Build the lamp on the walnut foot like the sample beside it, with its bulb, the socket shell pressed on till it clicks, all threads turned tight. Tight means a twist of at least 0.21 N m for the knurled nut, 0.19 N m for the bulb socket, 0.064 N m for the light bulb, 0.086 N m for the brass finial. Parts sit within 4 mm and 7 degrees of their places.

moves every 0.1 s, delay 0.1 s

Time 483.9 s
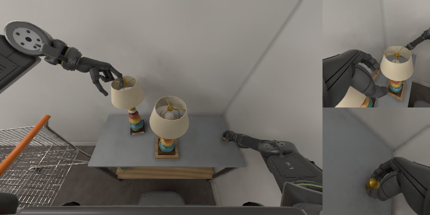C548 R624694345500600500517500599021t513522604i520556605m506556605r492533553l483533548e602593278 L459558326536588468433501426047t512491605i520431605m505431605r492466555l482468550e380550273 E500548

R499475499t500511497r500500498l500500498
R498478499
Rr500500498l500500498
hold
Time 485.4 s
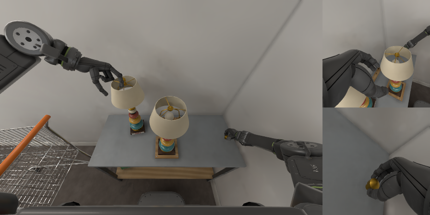C548 R624687345500600500517500599021t513522604i520555605m505555605r492535547l482535543e609586275 L459558326536588468433501426047t512491605i520431605m505431605r492466555l482468550e380550273 E500548

hold
R493500483497502500500
R485499467494503501500
R476496450493503503500
R470491442493502505500
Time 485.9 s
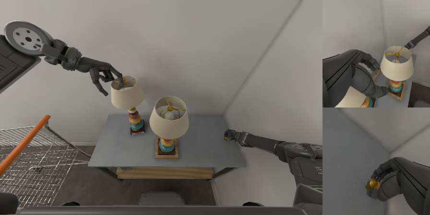C548 R621687339500600496519504598021t513522604i520555605m505555605r492535547l482535543e614585268 L459558326536588468433500426047t512491605i520431605m505431605r492466555l482468550e380550273 E500548

R473489436491500504500
R478486434489499503500
R479473442490497505500
R477458452492495508500
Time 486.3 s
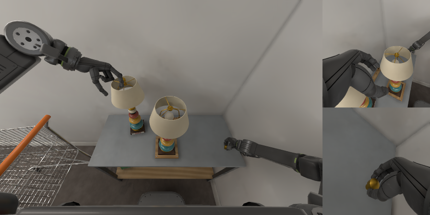C548 R612683318496599486519515597021t513522604i520555605m505555605r492535547l482535543e622577257 L459558326536588468433501426047t512491605i520431605m505431605r492466555l482468550e380550274 E500548

R474444463495493510500
R471438468496492512500
R470435470497492512500
R469434472497492512500
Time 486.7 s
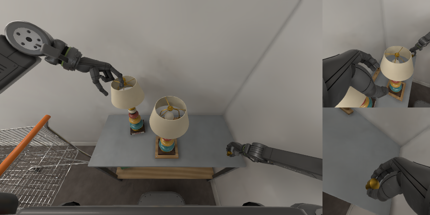C548 R605667309488597481511520597021t513522604i520555605m505555605r492535547l482535543e628563246 L459558326536588468433500426047t512491605i520431605m505431605r492466555l482468550e380550274 E500548

R468434475498492511500
R466433479497491510500
R464433484497489509500
R462433490497487507500
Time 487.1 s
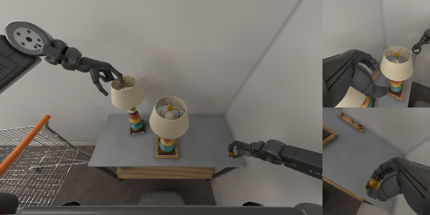C548 R594644301479595477499524597021t513522604i520555605m505555605r492535547l482535543e630552234 L459558326536588468433501426047t512491605i520431605m505431605r492466555l482468550e380550274 E500548

R460434498498485504500e500490484
R459435504498483502500
R457436511499481500500
R456437517500480498500
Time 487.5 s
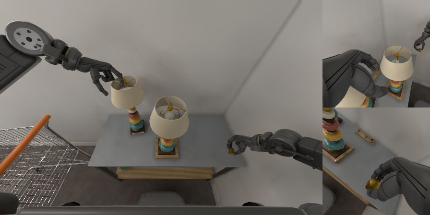C548 R582624302481594472482525595021t513522604i520555605m505555605r492535547l482535543e629549231 L459558327536588468433501426047t512491605i520431605m505431605r492466555l482468550e380550274 E500548

R455440523501479495500t500512497r500501500
R455442528502478494500
R455445532503477492500
R455446534505476492500
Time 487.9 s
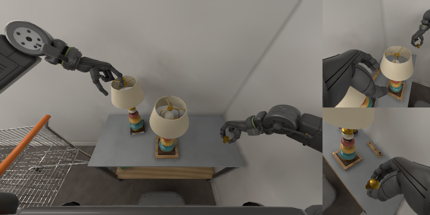C548 R568605310494595470462526589021t512522604i520555605m505555605r492536547l482535543e629554245 L459558327536588468433501426047t512491605i520431605m505431605r492466555l482468550e380550274 E500548

R455447535506476492500e481505574
R454447534507476493500e476493573
R451449531507477494500e472480568 Le501502501
R447452528508478495500e469469561
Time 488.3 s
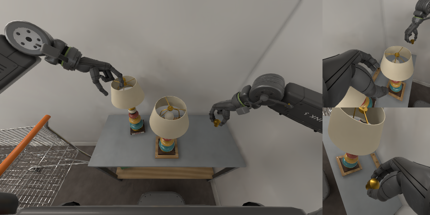C548 R557591320507597475444524579021t512522604i520555605m505555605r492536547l482535543e623554268 L459558326536588468433500426047t512491605i520431605m505431605r492466555l482468550e380550274 E500548

R442457523509480498500e468462552
R437463518510481502500e466459544
R433470511510484506500e468468537
R431477505510486509500e467478534
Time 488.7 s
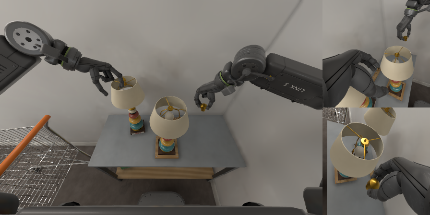C548 R539578328514598487428519567021t512522604i520555605m505555605r492536547l482535543e613542283 L459558326536588468433500426047t512491605i520431605m505431605r492466555l482468550e380550274 E500548

R431483500509488511500e467488532
R435488499508489511500
R449498498506492510500
R465508498504494508500
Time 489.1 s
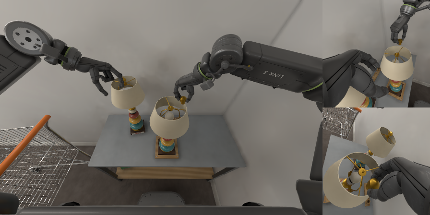C548 R515573330505600498418505556021t512522604i520555605m505555605r492536547l482535543e603538293 L459558326536588468433501426047t512491605i520431605m505431605r492466555l482468550e381550274 E500548

R482511498
hold
R499503498
hold
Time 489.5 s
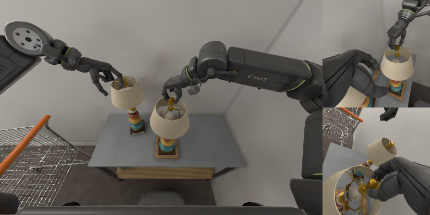C548 R510575329500600500416500554021t512522604i520555605m505555605r492536547l482535543e601540294 L459558326536588468433501426047t512491605i520431605m505431605r492466555l482468550e381550273 E500548

hold
hold
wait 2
R502500499
hold
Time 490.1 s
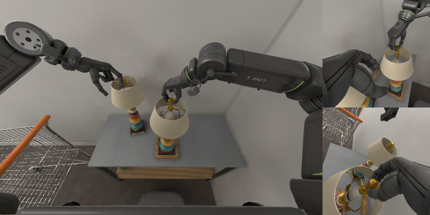C548 R510576329500600500416500554021t512522604i520555605m505555605r492536547l482535543e601541294 L459558326536588468433501426047t512491605i520431605m505431605r492466555l482468550e380550274 E500548

R502500499
hold
hold
R501499499
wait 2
R501501498
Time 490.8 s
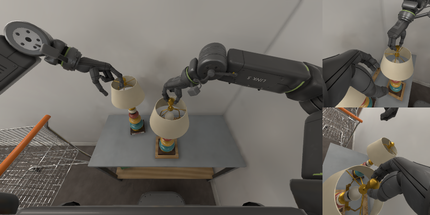C548 R511576330500600500416500554021t512522604i520555605m505555605r492536547l482535543e602541294 L459558326536588468433501426047t512491605i520431605m505431605r492466555l482468550e380551274 E500548

R501503498
R501506498
R500508499
R500510499
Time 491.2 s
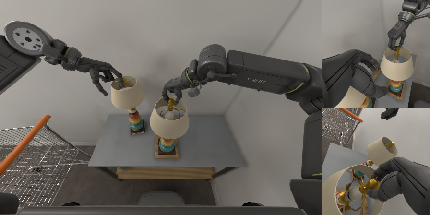C548 R511577330500600500416500554021t512522604i520555605m505555605r492536547l482535543e602542294 L459558326536588468433501426047t512491605i520431605m505431605r492466555l482468550e380551274 E500548

R500511499
hold
R501505499
hold
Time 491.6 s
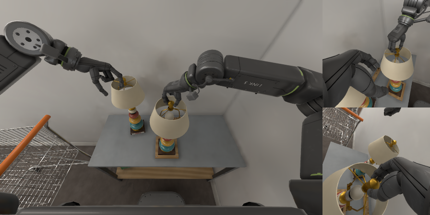C548 R511580330500600500416500554021t512522604i520555605m505555605r492536547l482535543e602543294 L459558326536588468433501426047t512491605i520431605m505431605r492466555l482468550e380550274 E500548

hold
hold
R501500499500508500500
R501500499500518500500
R501500498500535499500
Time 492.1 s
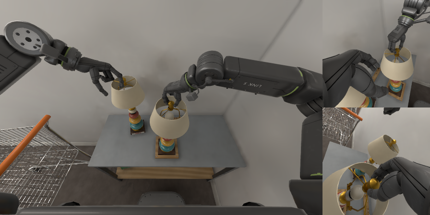C548 R511580330500600500420500560021t512522604i520555605m505555605r492536547l482535543e602543294 L459558326536588468433501426047t512491605i520431605m505431605r492466555l482468550e380551274 E500548

R500500498500549499500e482476509
R500500498500559500500e470455510
R500500499501564500500e457435508
R500499499501566500500e443422503
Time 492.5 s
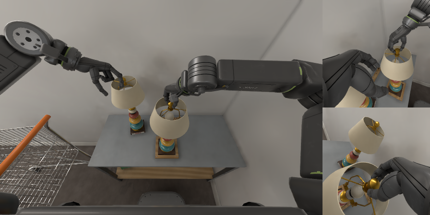C548 R510581329500600499464501593021t511521604i520554605m505555605r492536547l482535543e594532297 L459558326536588468433501426047t512491605i520431605m505431605r492466555l482468550e380551274 E500548

R501499499501567500500e429417495
R501499499501567499500t503513497i500495499e418419487
R502499499501567499500e410427478
R502499499501567498500e405439472
